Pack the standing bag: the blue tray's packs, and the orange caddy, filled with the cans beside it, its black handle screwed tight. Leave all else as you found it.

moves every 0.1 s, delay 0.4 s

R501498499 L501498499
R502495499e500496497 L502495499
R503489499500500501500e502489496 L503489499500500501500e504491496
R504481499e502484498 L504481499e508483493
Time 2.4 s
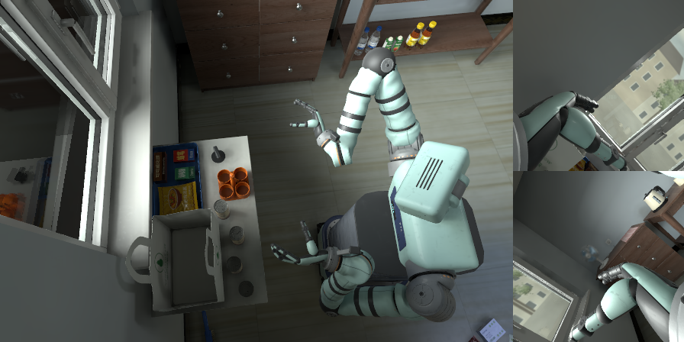C568 R533719392404485524522512597081t513490603i518589604m503590605e591679409 L522705289439487578579499561081t513510603i518411604m503411605e565781248

R504475499e503483502 L505475499e510476493
R504471500e504483505 L504471500e509472494
R503474500500500500500e502484505 L502474500e509474493
R501477499e501485503 L500477499500500500500e510476492
R500480499e500486502 L499479499e510479492
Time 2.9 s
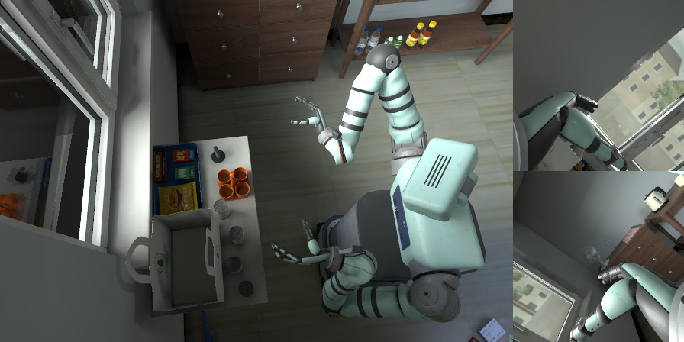C568 R533711392404484524522512597081t513490603i518589604m503590605e594672408 L523697289439486578579500561081t513510603i518411604m503411605e567774247

R500481499e500486502 L500481499e511479493
R501480499e501486503 L501480499e510479493
R501480499e501487503 L501480499e509479494
R501481499e501488503 L501481499e509479494
R501481500e500488503 L499482499e509480494
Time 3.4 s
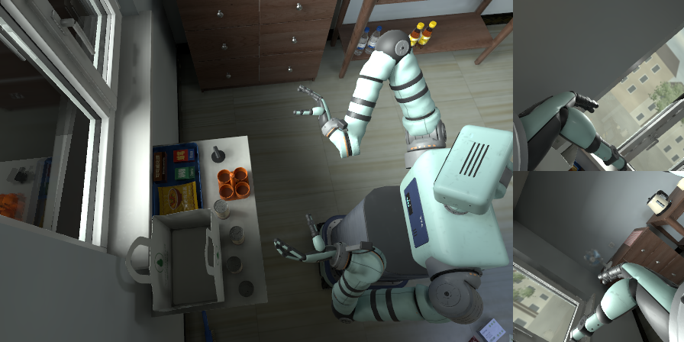C568 R533699392404484524522512597081t513490603i518589604m503590605e595662410 L523685289439486578579500561081t513510603i518411604m503411605e572760244

R500485499e499488502 L499485500500500499500e511481493
R500492499500500499500e496491500 L500492500e511487493
R500498499e497498500 L499498499
Re499502501
hold
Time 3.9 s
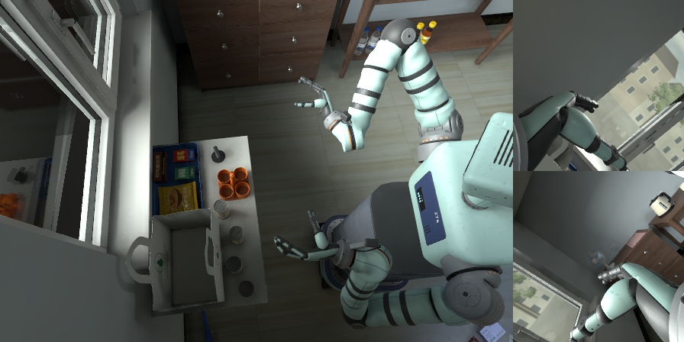C568 R533689393404484524522512597081t513490603i518589604m503590605e596655411 L522675289439486578579499561081t513510603i518411604m503411605e577749241

hold
hold
R503497500
R504495503497501502500 L503498499
R506492511492503505500
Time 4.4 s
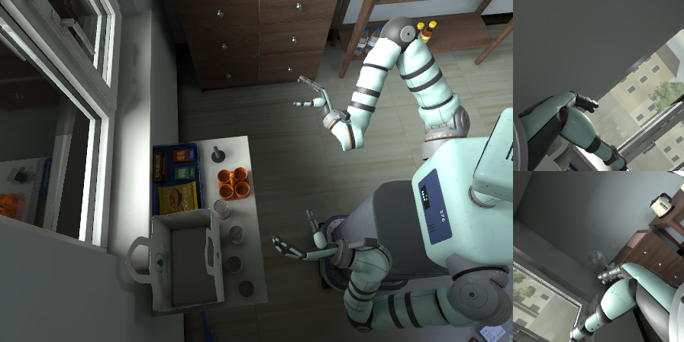C568 R532689393404485524522512597081t513490603i518589604m503590605e595654411 L522675289439487578579499561081t513510603i518411604m503411605e578748240

R509490521486505509500e515498513
R512489529480507514500e521497516
R515489534473509518500e527500521
R517491537467510522500e532505526
R518496537460510526500e537511529
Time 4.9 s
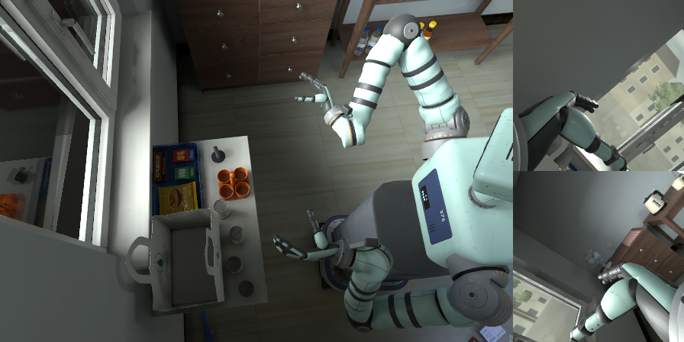C568 R535687398407481530525525593081t513490603i518589604m503590605e600654415 L522675289439487578579499561081t513510603i518411604m503411605e579748239

R516503534454509529500e539520532
R512509526449507532500e538531533
R505514516444506535500
R497518504439505537500e525554527
R488519492435505537500e516564523
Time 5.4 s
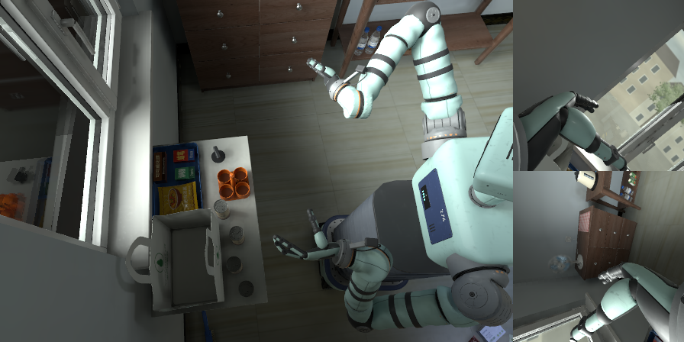C568 R543685419425476562512587548081t513490603i518589604m503590605e619659430 L522675289439487578579499561081t513510603i518411604m503411605e579748239

R480520479431505535500e504574517
R474524471428507529500e490581507
R471534465426512521500e479583496
R470549460428517509500e473579486
R472560456435520497500e470569478
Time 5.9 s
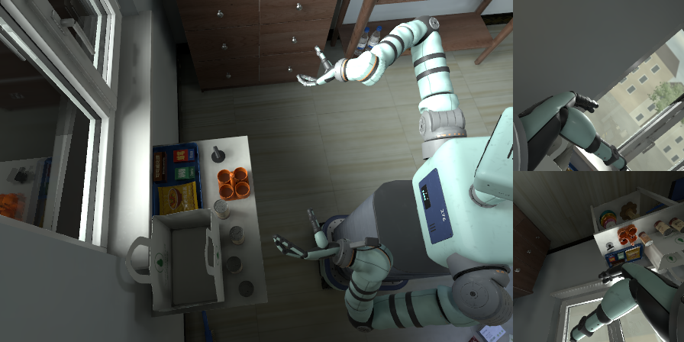C568 R540697420438520576449564442081t513490603i518589604m503590605e630690444 L522675289439487578579499561081t513510603i518411604m503411605e579748239

R478564451444520490500e471557472
R484562445453520486500
R489557440459519483500
R494550436464517483500e476535466
R497543435469516484500e479528467
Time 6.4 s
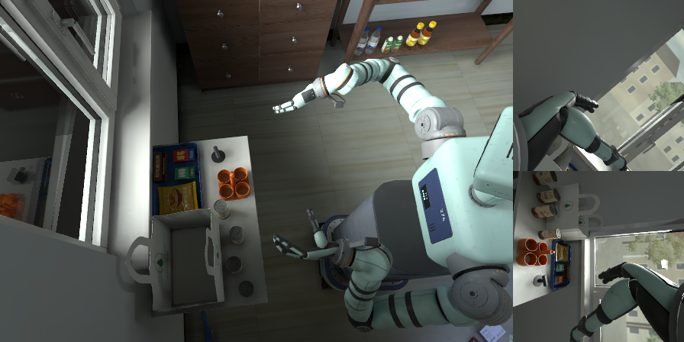C568 R524727396454585525420472448081t513490603i518589604m503590605e615729436 L522675289439487578579499561081t513510603i518411604m503411605e579748239

R501535437474514485500e481524468
R504527440478512487500e483520469
R506521447482511489500e486515472
R506515455486509491500e488511476
R506510464490506493500e491508481
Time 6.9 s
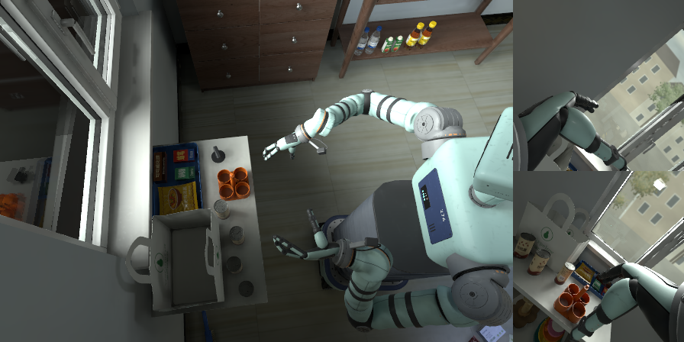C568 R521753359482595473402480495081t513490603i518589604m503590605e603747417 L522675289439487578579499561081t513510603i518411604m503411605e579748240

R506506474493504495500e493505486
R504503484495502497500e496503492
R502500494498501499500
hold
hold
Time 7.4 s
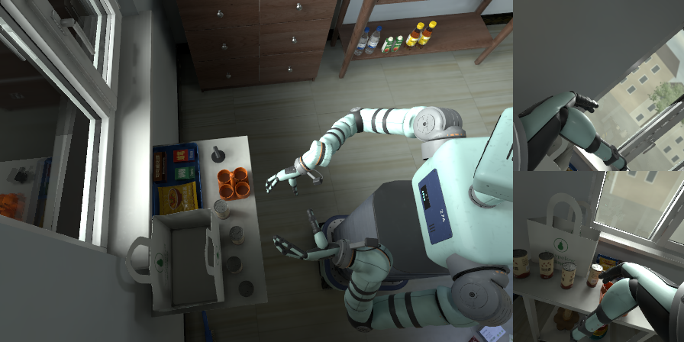C568 R524761335491587452401497513081t513490603i518589604m503590605e597753405 L522675289439487578579499561081t513510603i518411604m503411605e579748240

hold
hold
hold
R502497499
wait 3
B503498501
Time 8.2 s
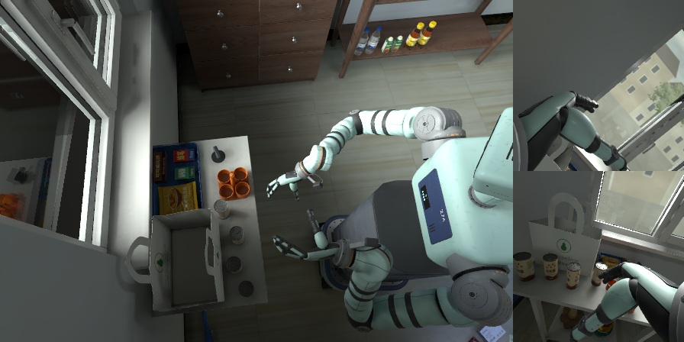C568 R524762334492587451401499514081t513490603i518589604m503590605e596753404 L522675289439487578579499561081t513510603i518411604m503411605e579748240

B509493502
B516486504
R498501503 B523480506
B530474507
B537469508
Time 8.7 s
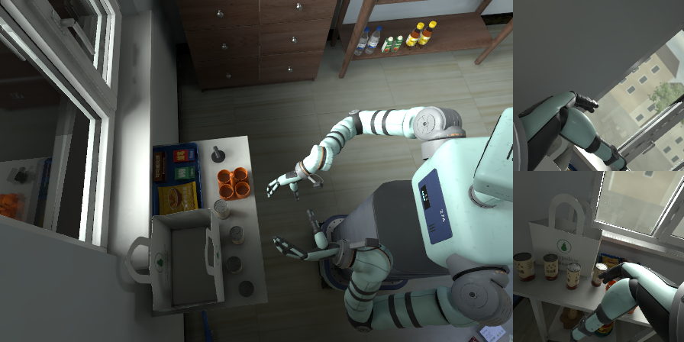C568 R523761334492587451401498514081t513490603i518589604m503590605e594753405 L521675289439486578579499561081t513510603i518411604m503411605e577748241

B542465510
B546462511
B549459512
B551458512
B551457512
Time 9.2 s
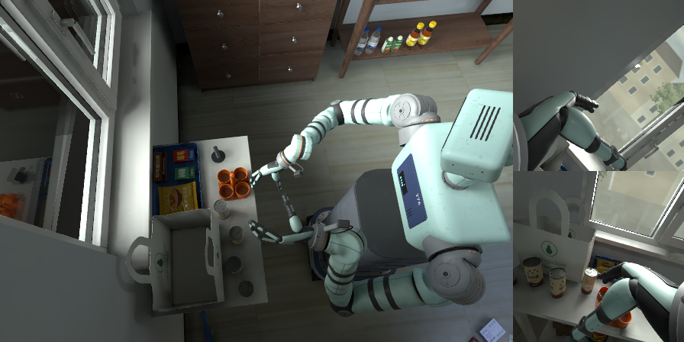C568 R504761345493587451401499511081t513490603i518589604m503590605e573753418 L503675301437487576577499564081t513510603i518411604m503411605e561748253

B551457512
B549459511
B546462511
B541466510
B536470508
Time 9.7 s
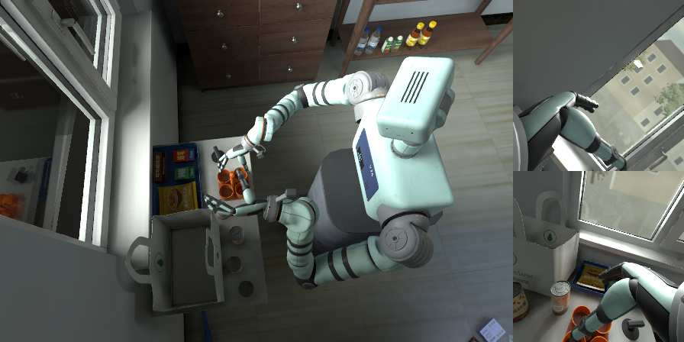C568 R474762362496587450400499506081t513490603i518589604m503590605e540753438 L475675317433487573574499567081t513510603i518411604m503411605e536748272

B530475507
B523481506
B515487504
B508493502
hold
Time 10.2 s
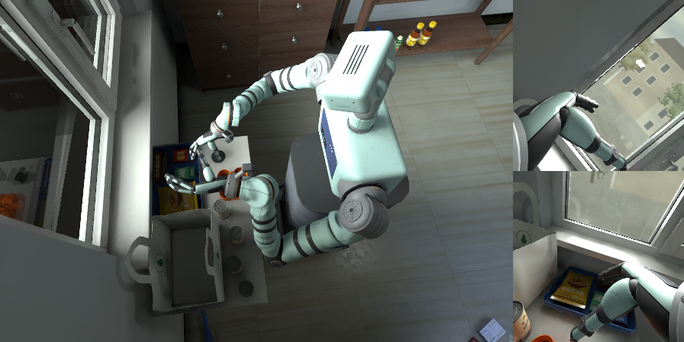C568 R450762373498587450400499503081t513490603i518589604m503590605e514753451 L453675329431487571572499570081t513510603i518411604m503411605e515748286

hold
hold
hold
hold
hold
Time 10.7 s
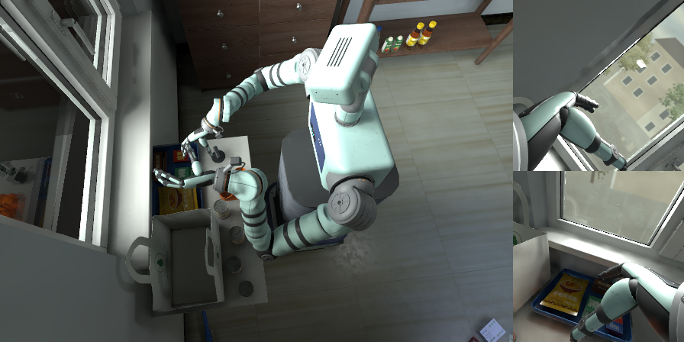C568 R446761375498587450400498502081t513490603i518589604m503590605e508753454 L449675331430486570571499570081t513510603i518411604m503411605e511748288

hold
hold
R505500492501499500500t500503501i500497501m500497500 L502499496497502499500t500497501i500503501m500503500
R508503484501498500500t500505501i500495501m500495500 L502500492494504498500t500495501i500505501m500505500
R510505479501498500500m500495500 L505502482490507497500m500505500
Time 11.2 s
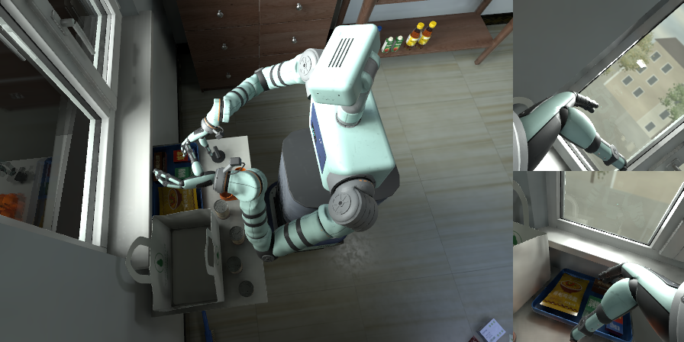C568 R446761375498587450400499502081t513490603i518589604m503590605e508753454 L449675331430487570571499570081t513510603i518411604m503411605e511748288

R512506478501498500500t500504500i500496500m500495500 L508504473487509496500t500496501i500503500m500501500
R512506477501498500500t500508501i500496501m500498500 L512506468486510495500t500492501i500504501m500502500
R512506476501498500500t500501500i500499500m500498500 L516508467486510495500t500499500i500501500m500502500
R512506477501498500500 L519511467486510495500t500495501i500503501
R512505478501497500500 L520513469486510495500t500491501i500507501m500504500
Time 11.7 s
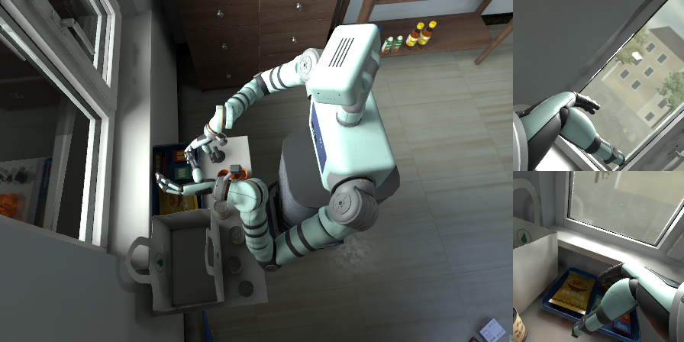C568 R450764367499587452400499499077t513495604i518583605m504584605e508756448 L450677324437500578578505563077t513505605i518416605m503415605e514745276

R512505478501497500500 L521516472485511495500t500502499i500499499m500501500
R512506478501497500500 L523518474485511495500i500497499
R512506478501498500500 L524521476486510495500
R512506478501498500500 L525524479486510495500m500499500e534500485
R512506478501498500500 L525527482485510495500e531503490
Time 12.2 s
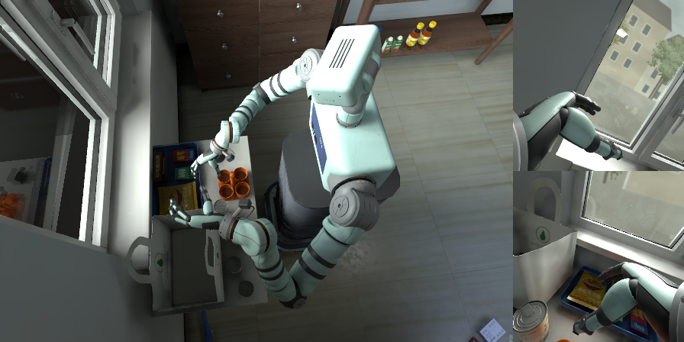C568 R456768354502589454400499494074t513496604i518582605m504583605e508759439 L461686306454528584589512544064t513497606i518422606m503419605e531739251

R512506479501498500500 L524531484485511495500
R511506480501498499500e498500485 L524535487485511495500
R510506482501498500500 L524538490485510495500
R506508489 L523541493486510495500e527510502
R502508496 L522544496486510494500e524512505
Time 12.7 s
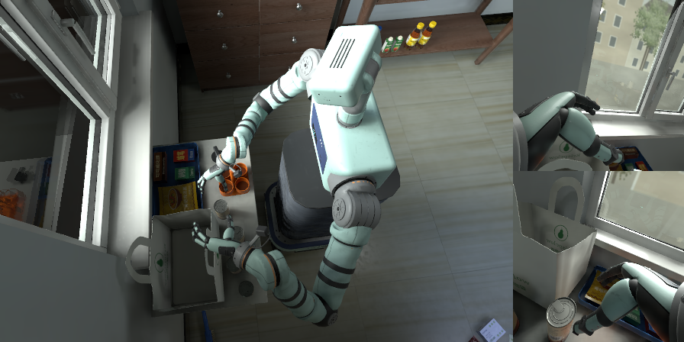C568 R462773341504590456400499490074t513496604i518582605m504582605e508761429 L475701294474554580596513523074t513504604i518417605m503417605e550739243

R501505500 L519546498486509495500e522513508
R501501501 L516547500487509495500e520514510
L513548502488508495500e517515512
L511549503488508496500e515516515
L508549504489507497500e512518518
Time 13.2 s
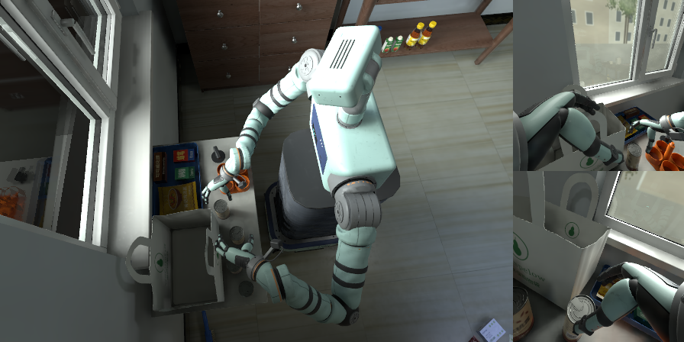C568 R465777336505590457401500488074t513496604i518582605m504582605e508761425 L487726290493575566600508502074t513504604i518417605m503417605e566745245

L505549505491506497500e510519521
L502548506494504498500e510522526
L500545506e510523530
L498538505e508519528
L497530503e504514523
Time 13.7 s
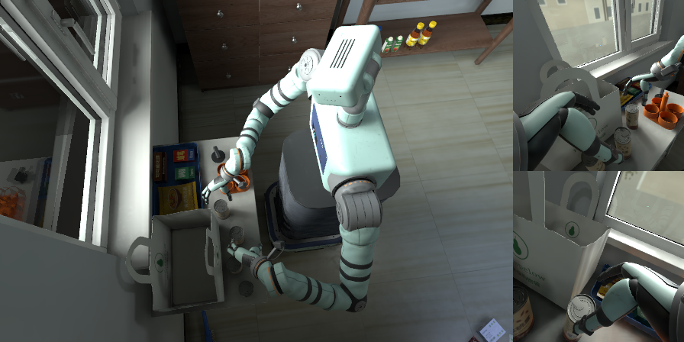C568 R465777336505590457401500488074t513496604i518582605m504582605e509761425 L493755291507586550599499487074t513504604i518417605m503417605e574755255

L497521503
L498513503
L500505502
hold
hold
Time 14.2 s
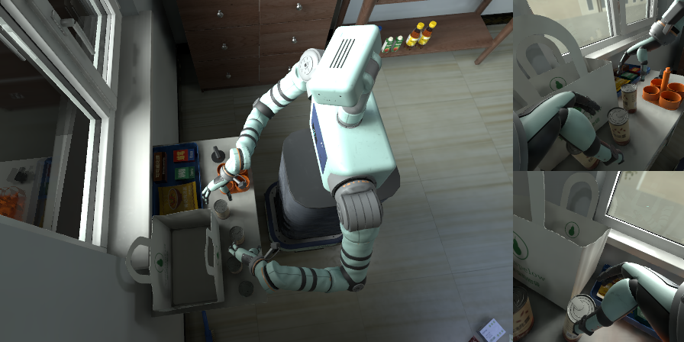C568 R465777336505590457401500488074t513496604i518582605m504582605e509761425 L492775292508587548599498485074t513504604i518417605m503417605e578765268

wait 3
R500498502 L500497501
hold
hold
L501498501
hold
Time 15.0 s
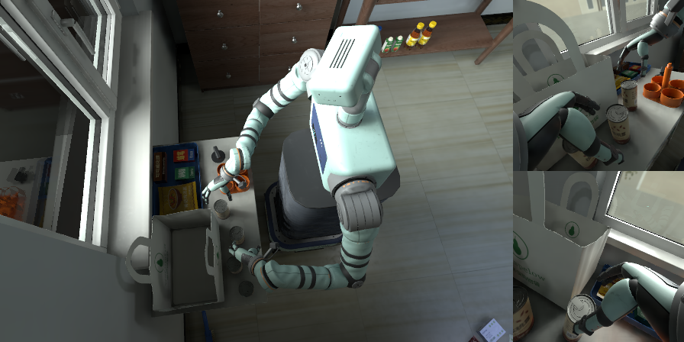C568 R465777336505590457401500488074t513496604i518582605m504582605e508761425 L491776293508587548599498486074t513504604i518417605m503417605e578765269

R501500501
R501506499
R502513498
R502518497499499499500
R502521497
R502519497
R501516497
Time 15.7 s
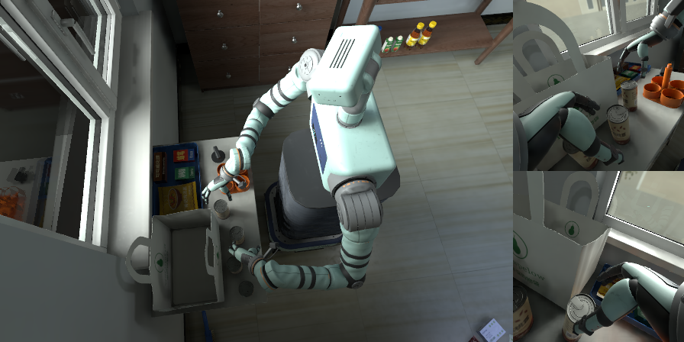C568 R465779335505590457401500489074t513496604i518582605m504582605e509762425 L491776293508587548599499486074t513504604i518417605m503417605e578765269

R501512498
R501508499e499499499
R501503499e498498500
hold
hold
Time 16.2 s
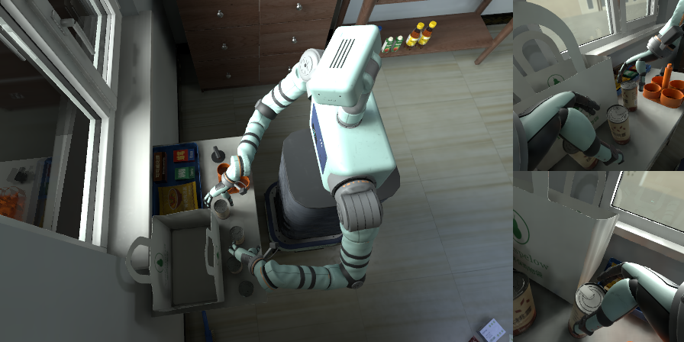C568 R465790333506590456401500488074t513496604i518582605m504582605e511763425 L491776293508587548599499486074t513504604i518417605m503417605e578765269

hold
Rt500505500i500495500m500495500
hold
Rt500505500m500495500
Rt500505500i500496500m500495500
Rt500505500i500496500m500495500
Rt500505500i500495500m500495500
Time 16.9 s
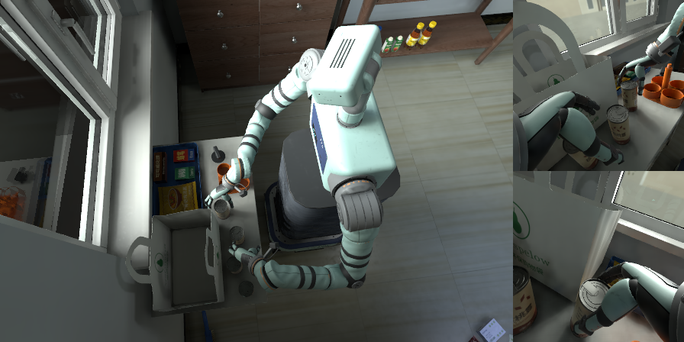C568 R465792332506590456401500488069t513498605i518580605m504580605e511763425 L491776293508587548599499486074t513504604i518417605m503417605e578765269

Rt500505500i500496500m500495500
Rt500505500i500495500m500495500
Rt500501500i500495500m500495500
Rt500499500i500495500m500495500
Ri500495500m499500500
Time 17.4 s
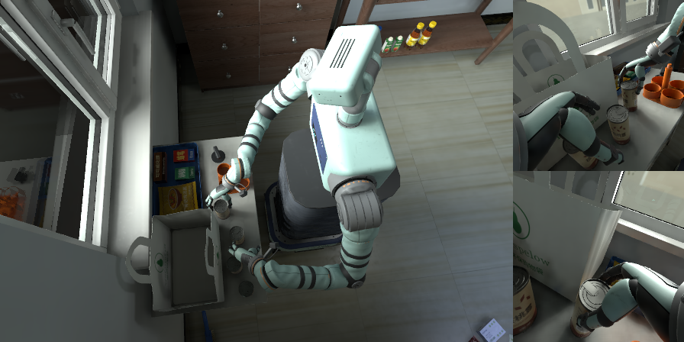C568 R465792332506590456401500488054t513506604i518573605m504572605e511763425 L491776293508587548599499486074t513504604i518417605m503417605e578765269

Rt500506500i500497500m500499500
Rt501519498i500491499m500495499
Rt502531495i500484497m500490498
R501493501t502533493i499480496m500489498
R501482501t502533492i499478495m500487497
R501473501
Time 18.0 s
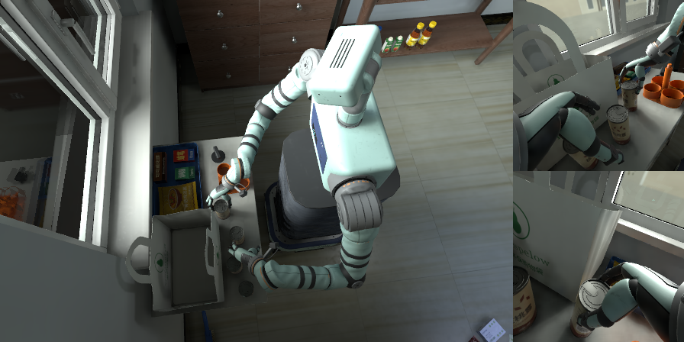C568 R465792332506590456401500488048t513507605i518567606m503568605e511763425 L491776293508587548599499486074t513504604i518417605m503417605e578765269

R501467502
R499469510m501487497
R496479525500500499500e494496517
R492486538500500497500e495495531
R487489548499500495500e497493537
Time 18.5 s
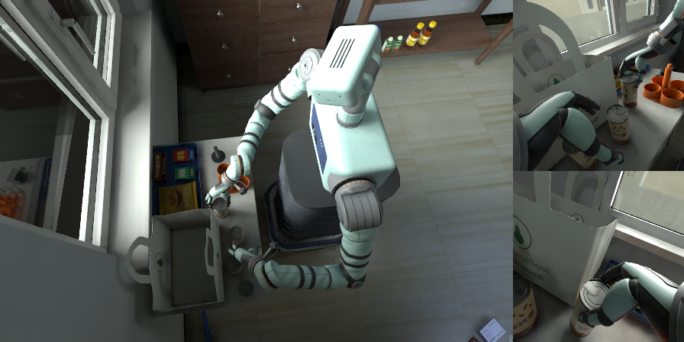C568 R465782333506590456401500488046t513509605i517567605m503568605e510762424 L491776293508587548599499486074t513504604i518417605m503417605e578765269

R484491552499500494500e498490541
R483494552499500493500e498487541
R485496551499500491500e500485540
R489497550499500489500
R497499544499500490500
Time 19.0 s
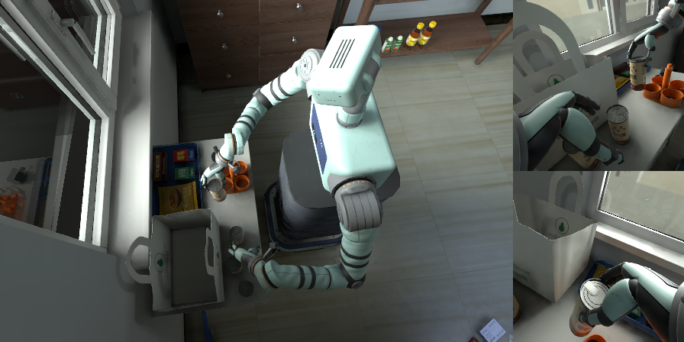C568 R460775353512589455401507488045t513510605i518567605m503568605e508759440 L491776293508587548599499486074t513504604i518417605m503417605e578765269

R507503533499500491500
R511506520499500493500
R509508509
R506507502
hold
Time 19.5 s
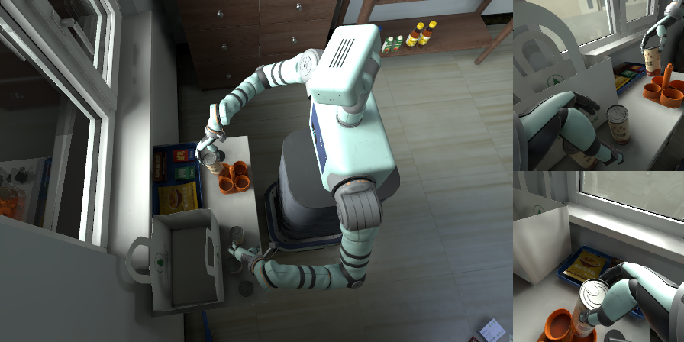C568 R457775377527584453404524487045t513510605i518567605m503568605e511752459 L491776293508587548599498486074t513504604i518417605m503417605e578765269

R502499500
hold
hold
R501502499501500499500
R501506498
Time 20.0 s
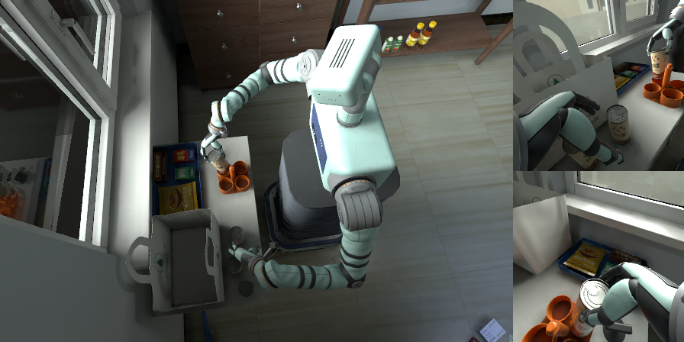C568 R460778379530583453404527487045t513510605i518567605m503568605e514753461 L491776293508587548599498486074t513504604i518417605m503417605e578765269

R500506498
R499504500
R499502501501500501500
R499500501501500502500
R502499500501500505500
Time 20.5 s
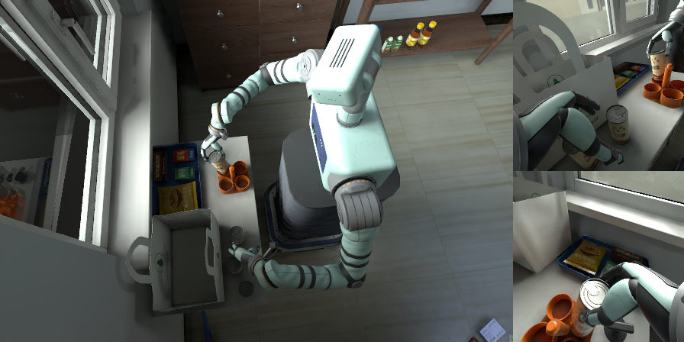C568 R460781379530583454405528487045t513510605i518567605m503568605e514754460 L491776293508587548599498486074t513504604i518417605m503417605e578765269

R507499500501500509500
R513500499501500513500
R517502498502500515500
R515505498502500513500
R510510499501500509500
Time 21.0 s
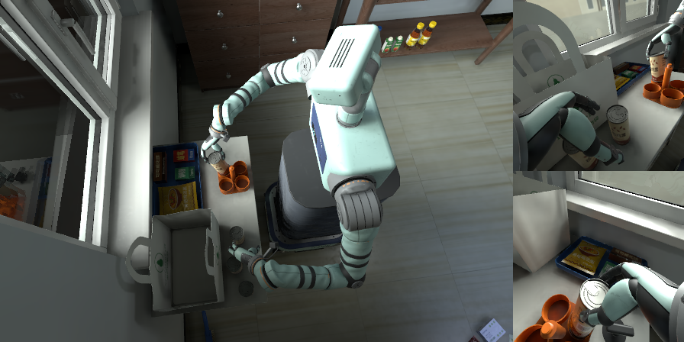C568 R460782379524586455403520488045t513510605i518567605m503568605e516755460 L491776293508587548599498486074t513504604i518417605m503417605e578765269

R506513499
R503512500
R502509500
R501505501
R501502501
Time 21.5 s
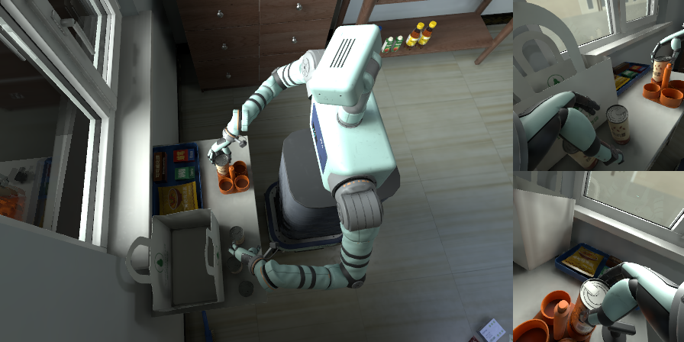C568 R465787378506590457401501488045t513510605i518567605m503568605e528761460 L491776293508587548599499486074t513504604i518417605m503417605e578765269

hold
hold
hold
Rt501517498i500489499m500493499
Rt499500500i500499500m500499500
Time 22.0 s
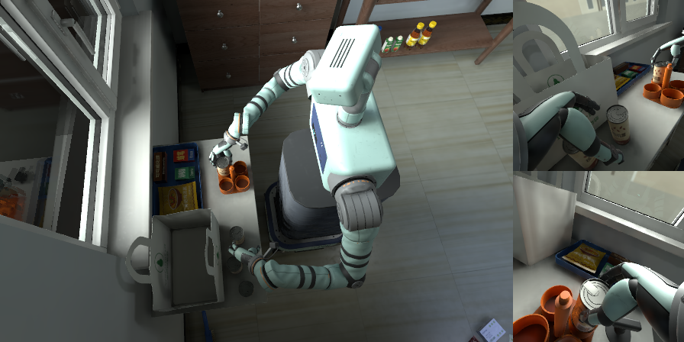C568 R466791378506590457401501488046t513509605i518567605m503568605e529761460 L491776293508587548599498486074t513504604i518417605m503417605e578765269

Rt500499500i500501500m500501500
Rt500499500i500502500m500502500
Rt500499500i500502500m500502500
Rt500498500i500503500m500503500
Rt500493500i500508500m500508500
Rt500489500i500513500m500513500
Rm500510500
R501499500
Rt500499500
hold
